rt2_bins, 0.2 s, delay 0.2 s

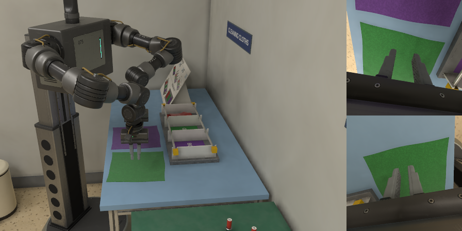R 450 -176 913, 0 0 -100, -89 -45 0, 16. L 355 7 912, 0 0 -100, 89 45 0, 32. Base. Camera 1084 -1251 1662, -36 84 -41, 92 40 1

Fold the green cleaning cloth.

0 129 125 102 128 128 126 181 127 128 102 128 128 128 181 128 128 128
